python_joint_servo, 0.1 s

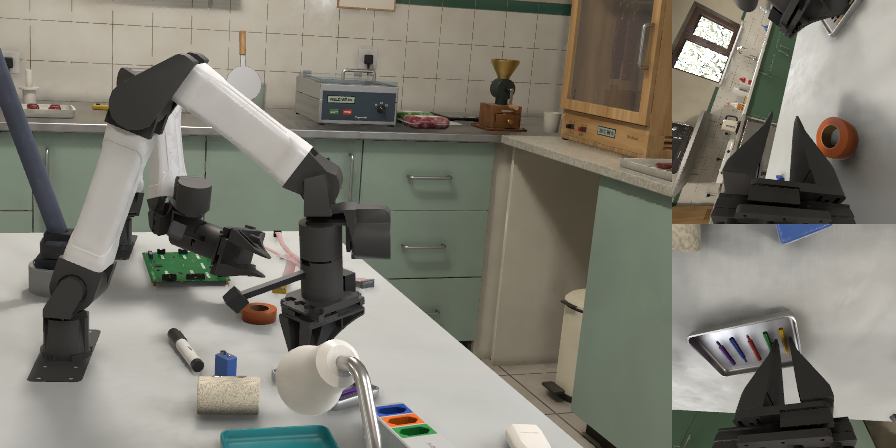R joints -11 18 106 51 85 -46, 378 -379 820, 9 7 -99, -57 82 0, 14. L joints 63 28 136 -64 119 108, 332 -137 891, 82 -55 -15, -25 -10 -96, 28. Camera 262 -1534 1277, 13 97 -22, 99 -12 6
right.servo_j([-0.193, 0.317, 1.850, 0.896, 1.486, -0.798])
right.gripper.move(0.014)
left.servo_j([1.100, 0.488, 2.368, -1.108, 2.070, 1.882])
left.gripper.move(0.028)

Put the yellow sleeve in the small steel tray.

right.servo_j([-0.193, 0.288, 1.807, 0.967, 1.486, -0.799])
right.gripper.move(0.046)
left.servo_j([1.098, 0.485, 2.368, -1.106, 2.065, 1.882])
left.gripper.move(0.050)
